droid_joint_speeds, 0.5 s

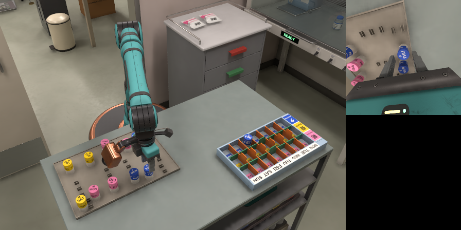R joints 28 13 84 0 83 69, 705 -338 964, 0 0 -100, 99 -11 0, 46. Base. Camera 1381 -733 1869, -60 46 -65, 62 79 -2

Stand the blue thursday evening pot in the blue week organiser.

[0.00, 0.00, 0.05, 0.00, -0.05, 0.00, 0.58, 0.000, 0.000, 0.000]
